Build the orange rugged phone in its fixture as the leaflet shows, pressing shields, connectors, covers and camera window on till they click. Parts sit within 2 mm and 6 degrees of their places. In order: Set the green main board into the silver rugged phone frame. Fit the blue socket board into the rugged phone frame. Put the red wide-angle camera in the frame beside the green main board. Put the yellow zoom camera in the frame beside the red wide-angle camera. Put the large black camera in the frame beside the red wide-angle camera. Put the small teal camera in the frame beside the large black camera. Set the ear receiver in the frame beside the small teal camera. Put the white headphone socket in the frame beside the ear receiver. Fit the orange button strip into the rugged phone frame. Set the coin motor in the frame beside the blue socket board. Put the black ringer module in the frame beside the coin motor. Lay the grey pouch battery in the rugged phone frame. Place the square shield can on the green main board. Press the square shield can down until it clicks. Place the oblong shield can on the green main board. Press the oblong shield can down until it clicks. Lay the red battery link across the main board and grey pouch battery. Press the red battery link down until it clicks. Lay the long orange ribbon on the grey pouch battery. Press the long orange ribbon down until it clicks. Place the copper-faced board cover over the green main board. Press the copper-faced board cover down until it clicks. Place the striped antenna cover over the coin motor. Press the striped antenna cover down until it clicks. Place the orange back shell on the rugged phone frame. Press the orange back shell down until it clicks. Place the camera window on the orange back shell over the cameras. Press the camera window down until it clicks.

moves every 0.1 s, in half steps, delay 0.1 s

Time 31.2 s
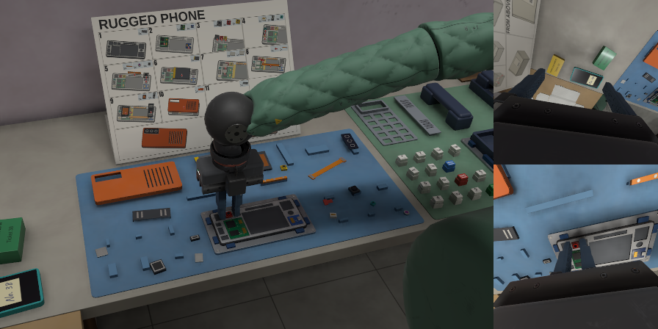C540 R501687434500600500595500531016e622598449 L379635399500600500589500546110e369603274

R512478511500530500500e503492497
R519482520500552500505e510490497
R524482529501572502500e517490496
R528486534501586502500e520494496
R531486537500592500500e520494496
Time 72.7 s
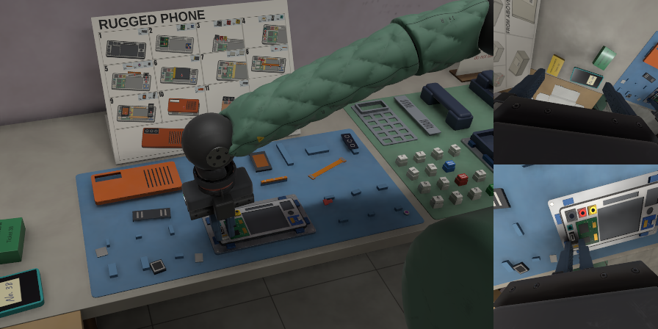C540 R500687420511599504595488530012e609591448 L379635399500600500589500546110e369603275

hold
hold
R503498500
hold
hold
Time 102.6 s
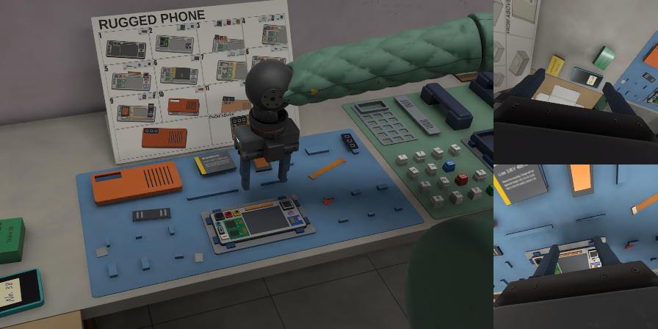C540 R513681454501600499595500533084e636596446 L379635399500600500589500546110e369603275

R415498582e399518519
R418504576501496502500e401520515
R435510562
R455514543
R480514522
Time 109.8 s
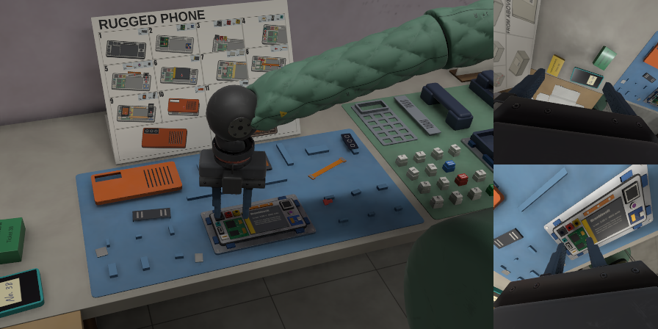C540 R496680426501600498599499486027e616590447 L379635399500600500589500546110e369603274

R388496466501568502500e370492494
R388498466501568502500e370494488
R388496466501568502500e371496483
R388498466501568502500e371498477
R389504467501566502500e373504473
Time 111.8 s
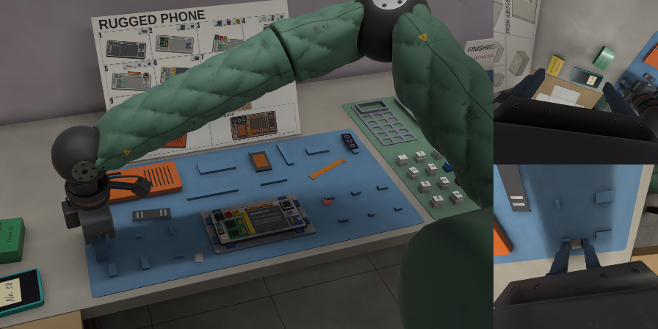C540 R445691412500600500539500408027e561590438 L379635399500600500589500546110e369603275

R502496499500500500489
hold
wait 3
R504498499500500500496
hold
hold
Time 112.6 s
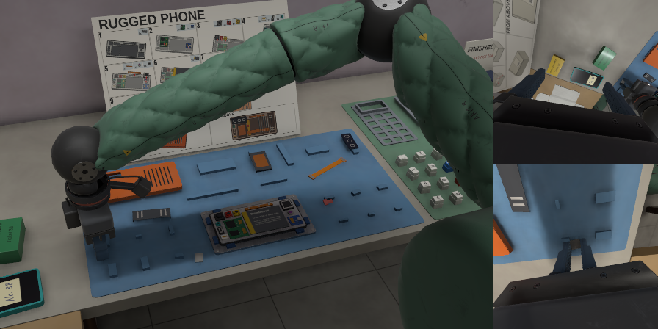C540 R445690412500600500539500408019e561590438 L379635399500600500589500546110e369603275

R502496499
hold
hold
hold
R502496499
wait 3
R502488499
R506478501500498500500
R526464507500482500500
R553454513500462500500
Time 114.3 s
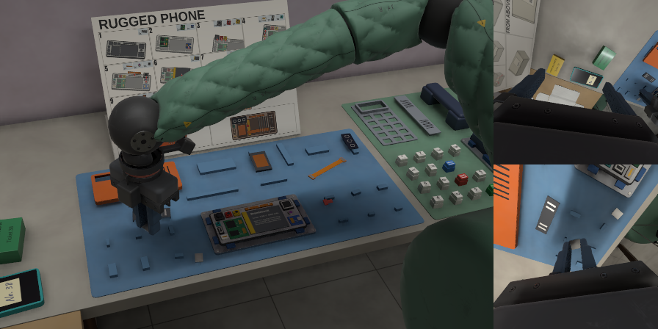C540 R472680419499600500588501453019e590587445 L380635399500600500589500546110e369603275

R612500531500416497500e603524518
R612502531502418499500e605526514
R608510530500422500500e603532511
R589516522500436500500e579532507
R560520515500454500500e548528504
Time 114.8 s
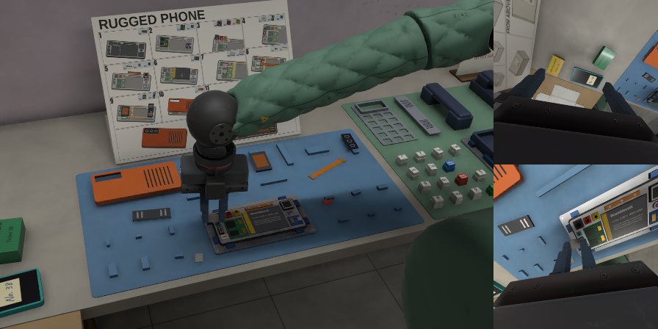C540 R499682426499600500598501520019e619593448 L380635398500600500589500546110e369603274

R530518508502476499500
R513514503
R502508499
R502502499
hold
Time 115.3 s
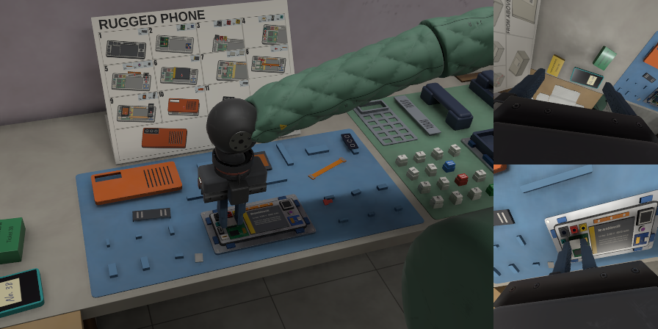C540 R502686427500600501595500530019e622595448 L379635399500600500589500546110e369603274

hold
R504498499497500500500
R503500500497498500500
R503502500
R502502499
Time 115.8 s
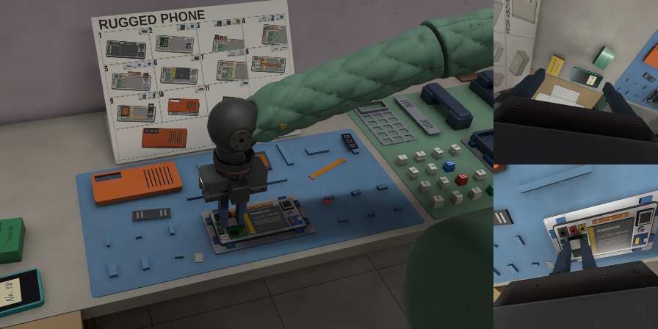C540 R503687428500600499595500531019e622595448 L379635399500600500589500546110e369603275

hold
R502498499500500500510
R502498499500500500503
hold
hold
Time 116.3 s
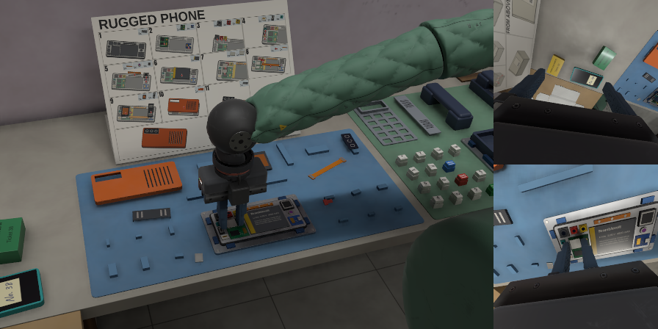C540 R503687427500600499595500531022e622595448 L379635399500600500589500546110e369603274

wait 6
R503494500
R503490500
R503490500
R503494500501500502500
hold
R502498499500500500478
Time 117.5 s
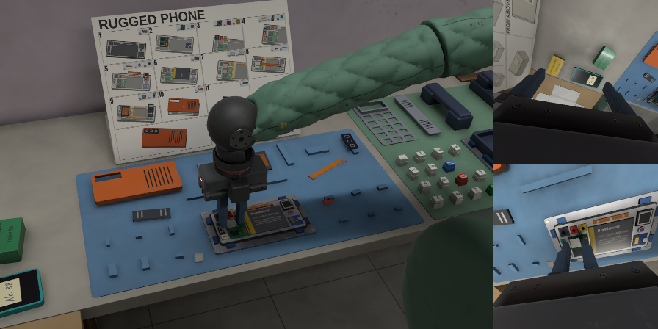C540 R503686428500600500595500531022e623595448 L379635399500600500589500546110e369603274

hold
hold
hold
hold
hold
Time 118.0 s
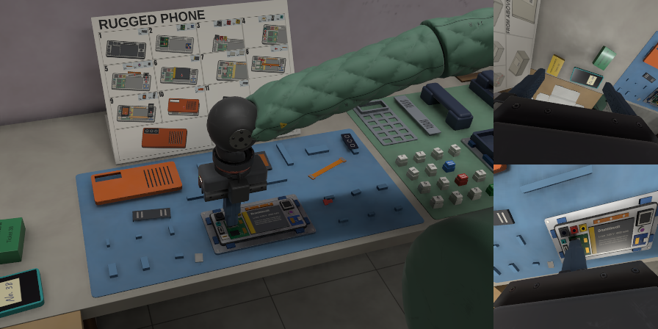C540 R503686428500600500595500531000e623595448 L379635399500600500589500546110e369603274

hold
R503502500
R502506499
R502510499
R502510499
R503516500
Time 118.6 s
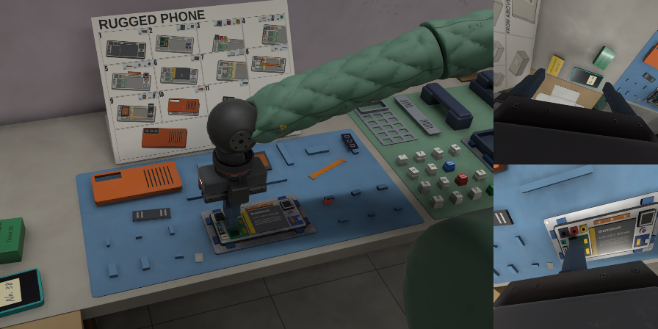C540 R502687428500600500595500531000e622596448 L379635398500600500589500546110e369603275

R503518500
R503518500500500500500
hold
hold
R502508499
R502496499
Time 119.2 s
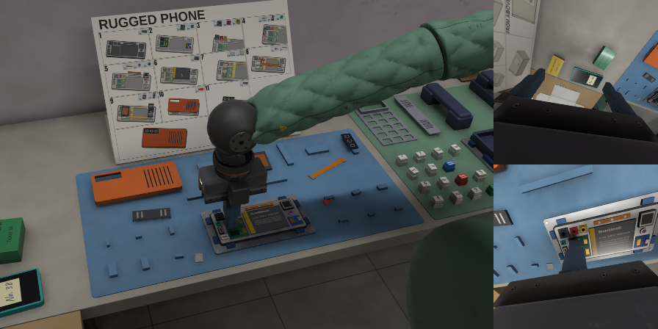C540 R503687428500600500595500531000e622596448 L379635399500600500589500546110e369603275

R502488499
R501478494501502502500
R489470478501508502500e475484498
R474472459500514500522e455480499
R454484439500520500500e426484499
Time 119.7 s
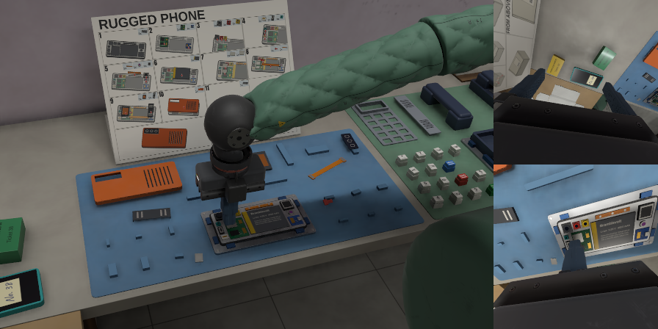C540 R500683424500600500597500526000e619592448 L379634398500600500589500546110e369603274

R443496425500524500500
R451514434500522500500
R465528451500518500500
R485528476
R498516491
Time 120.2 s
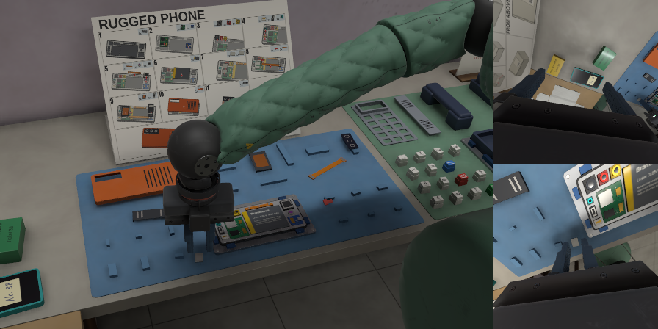C540 R488687410501600500600499510022e602592448 L379635399500600500589500546110e369603275

R504506499
R503500500
hold
hold
R502506499
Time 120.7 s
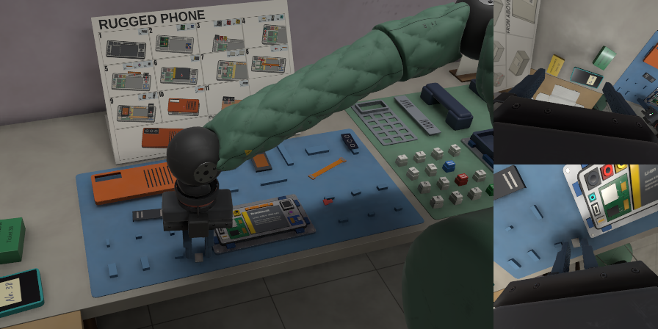C540 R488688410500600500600500510022e602593448 L379635398500600500589500546110e369603274

R503512497
R503512497
R502506499
hold
hold
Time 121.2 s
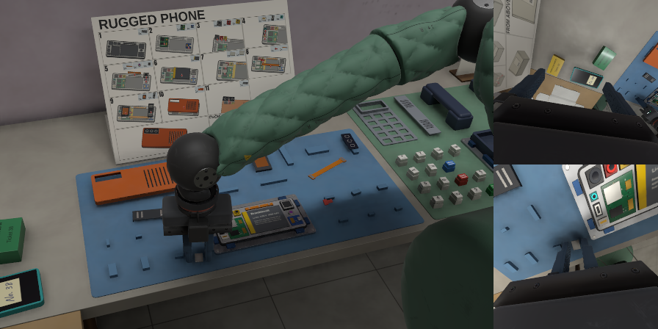C540 R488691410500600500600500510022e602594448 L379635399500600500589500546110e369603275

R502498499498500501488
hold
hold
hold
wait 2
R503488497
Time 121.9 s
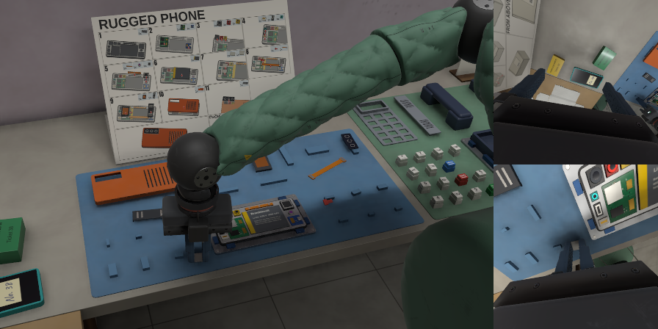C540 R488691410500600500600500510014e602595448 L379635399500600500589500546110e369603275

R504478499500504500500
R511464507500520500500e506482495
R520458515500542500500e518474493
R529464523502568499500e527476495
R537478526502586499500e531484497
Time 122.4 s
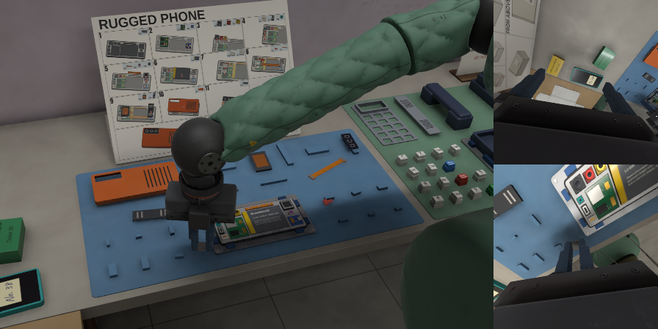C540 R492683412500600500598500481014e607589447 L379635398500600500589500546110e369603275

R540490529502590499500e531490497
R538496530502592499500e531492497
R538500530502594499500e531492497
R539504528503592500500e530494498
R532508523501574502500e520500499
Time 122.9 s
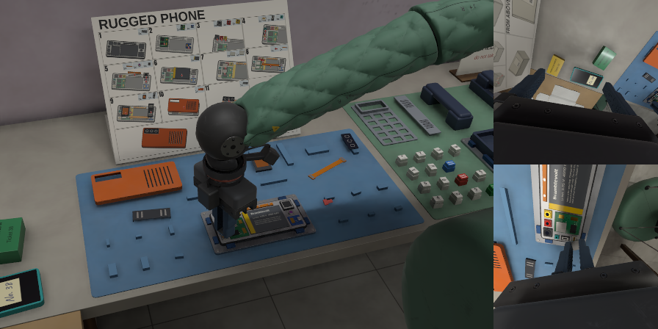C540 R501683420501600501552500415014e617585445 L379635399500600500589500546110e369603275

R523512515500552500500
R512514508500526500500
R505512503
R502506499
R502500499500500500500
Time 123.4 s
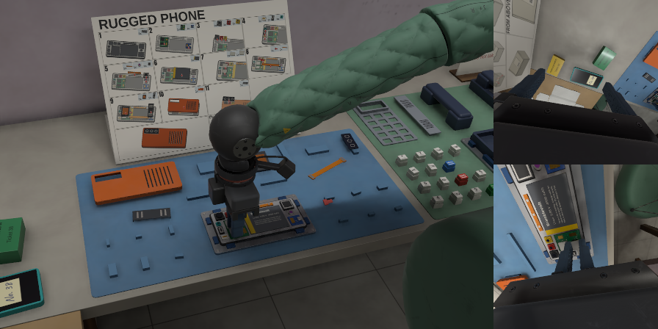C540 R504686422501600500531500405014e619585445 L379635399500600500589500546110e369603275

hold
hold
R503498500495500519500
R503498500491502536500
R507500502492502530500
R504500499
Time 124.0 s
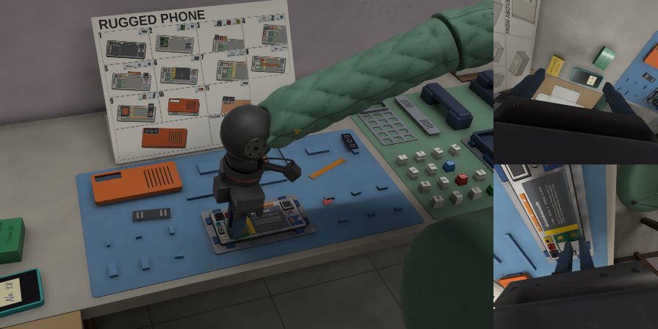C540 R505686423486599497529501404014e631591446 L379635399500600500589500546110e369603275

hold
R497498497500498500510
R502498499500500500503
hold
hold
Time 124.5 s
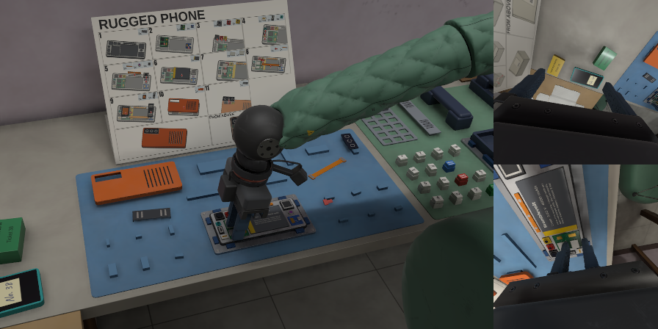C540 R504687422484599496530501404023e631592446 L379635398500600500589500546110e369603274

hold
hold
hold
hold
hold
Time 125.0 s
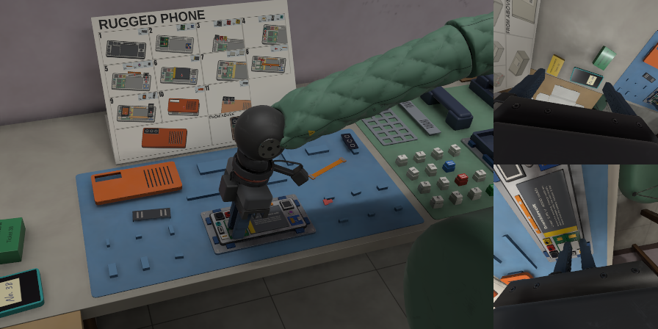C540 R504687422484599496530501404017e631592446 L379635399500600500589500546110e369603274

R503494500
R503490500500500497500
R500490500506500482500
R499494498510500468483e411462499
R496498498507500474500
hold
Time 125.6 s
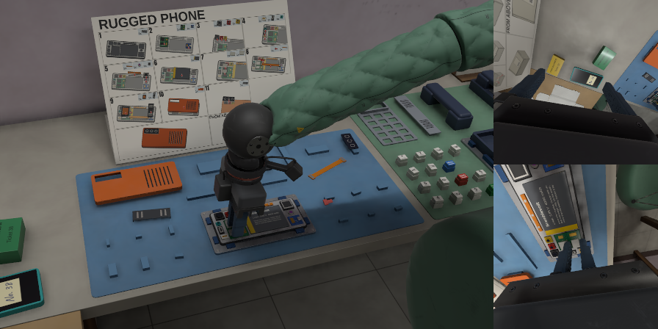C540 R504686422498600500530500405000e620585445 L379635398500600500589500546110e369603274

R506498501
hold
R504500499
R502504499
R500510500
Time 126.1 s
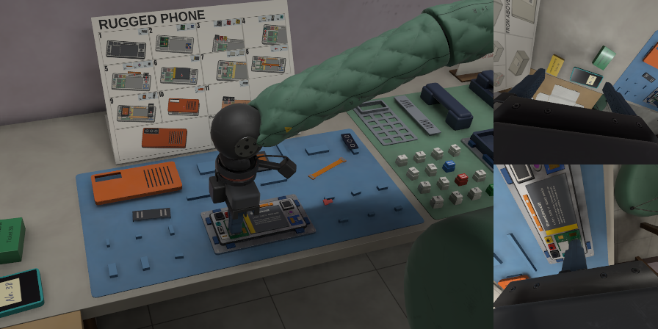C540 R504686423500600500530500404000e620586446 L380635399500600500589500546110e369603274

R500512500
R502512499
R502518499
hold
R503518500
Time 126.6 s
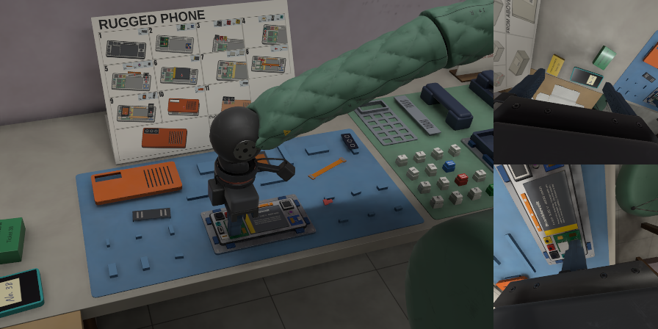C540 R504687423500600500530500404000e619586446 L380635398500600500589500546110e369603275

hold
hold
R503524500
R503530500
hold
R503532500
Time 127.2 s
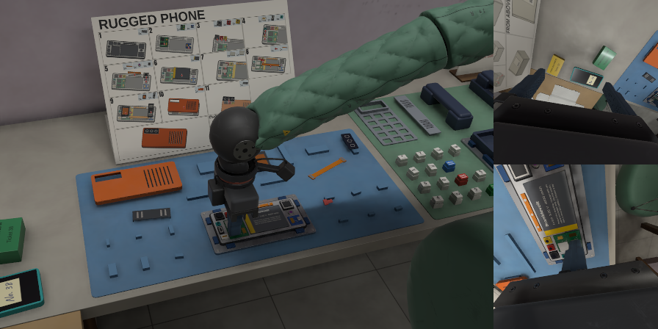C540 R504687423500600500530500404000e619587446 L380635398500600500589500546110e369603275

hold
hold
R504538499
R504542499
R504544499
hold
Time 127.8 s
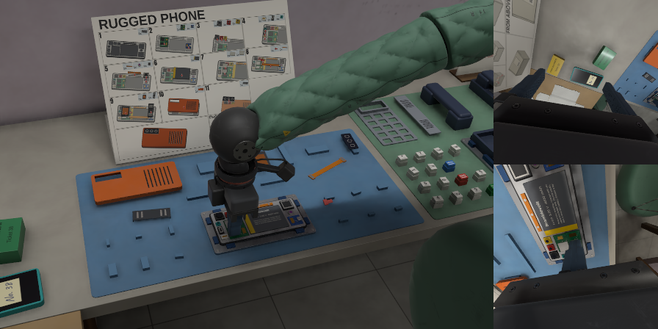C540 R504687423500600500530500404000e619587446 L380635398500600500589500546110e369603275

hold
R504546499
R504548499
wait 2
R504522499e490510503
R504500499
R504492499
R503486497
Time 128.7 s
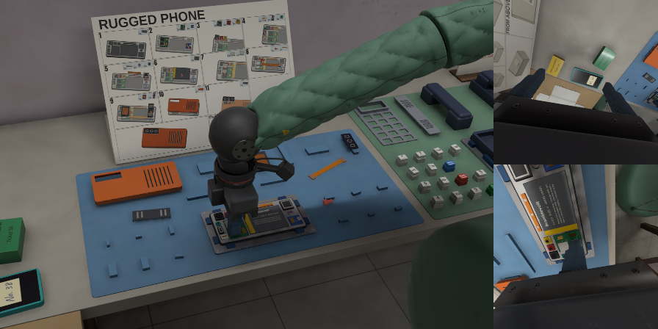C540 R504687423501600499530499404000e620586446 L379635399500600500589500546110e369603275

hold
hold
hold
R501498502
R501500502
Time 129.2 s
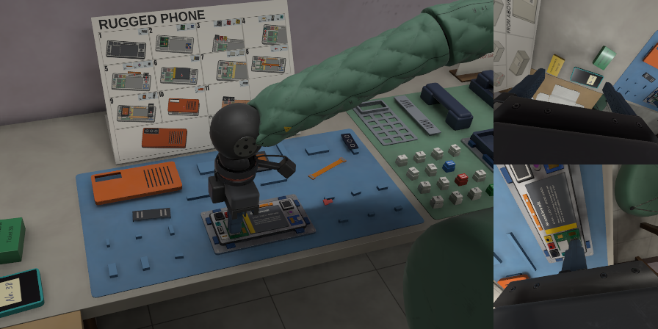C540 R504685422500600500530500404000e620585445 L379634398500600500589500546110e369603274

R503504500
R503506500
R502506499
R502506499
hold
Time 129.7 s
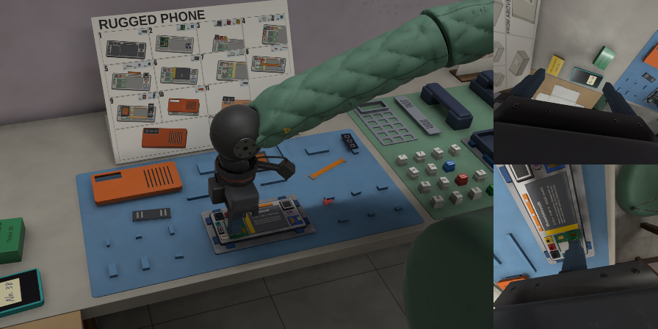C540 R504687423500600500530500404000e620586446 L379635399500600500589500546110e369603274

hold
R503502497
hold
R503506497
R504510499
R504514499
R504518499
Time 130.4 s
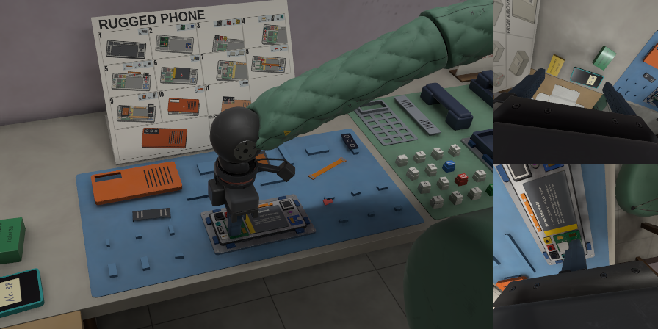C540 R504687423500600500530500404000e620587446 L379635398500600500589500546110e369603275

R504520499
hold
hold
R504508499
R504498499
R504488499e493496498
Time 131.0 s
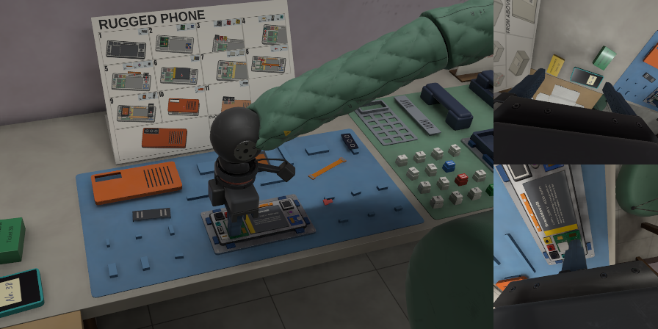C540 R504687423500600500530500404000e620587446 L379635399500600500589500546110e369603275

R506478501
R525470511
R549472524501500502521
R577480540e579508491
R595486551e596512487
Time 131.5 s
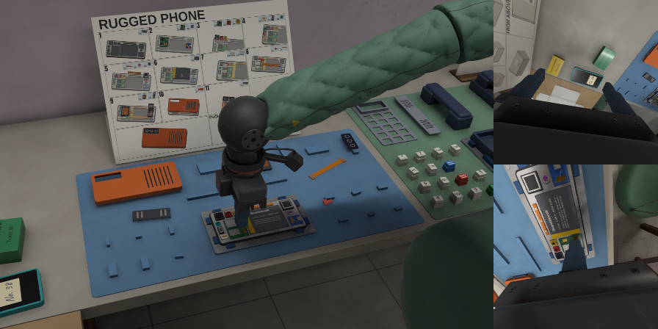C540 R510682426500600500530500404012e632585444 L379635398500600500589500546110e369603275

R603492555e604520484
R604498556e601526481
R601504556e596526477
R596506553
R583518543500498497500
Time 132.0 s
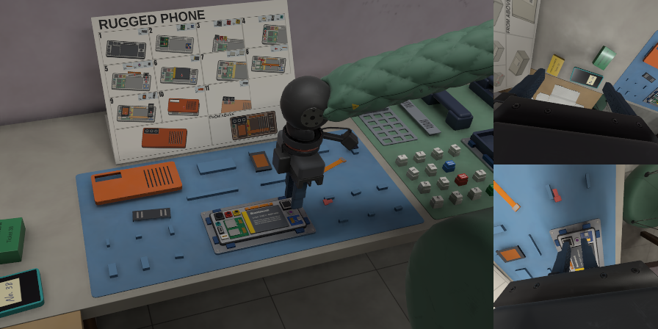C540 R537681441499600500530500405021e661590437 L379635398500600500589500546110e369603274

R558526529
R528524515
R509516505
R502506499
hold
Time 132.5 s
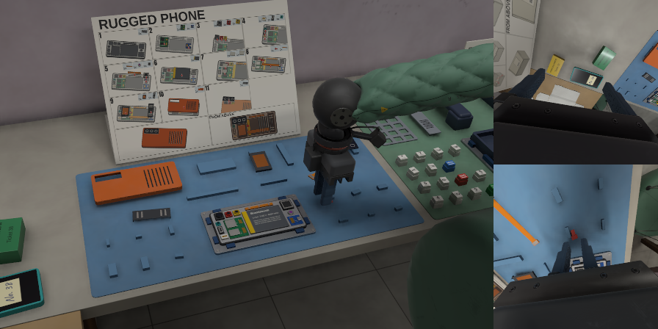C540 R547687446500600500531500405021e667595435 L379635399500600500589500546110e369603275

hold
R502498499
R502500499
R502506499
R503512500
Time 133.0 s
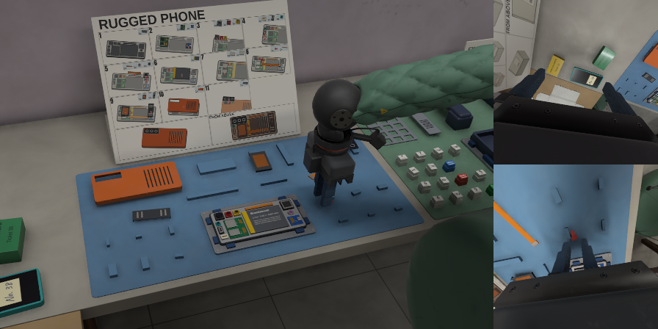C540 R547688446500600500531500405021e667595435 L379635399500600500589500546110e369603275

R503514500
R502512499
R502506496e490500506
R504500492e493498504
R505496491e497500503
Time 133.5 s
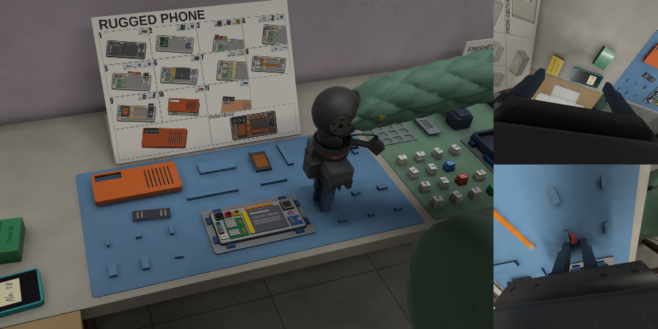C540 R547690445500600500531500405021e667595435 L379635399500600500589500546110e369603274

R505498491e495504504
Re491502505
hold
R498498504
R498498507
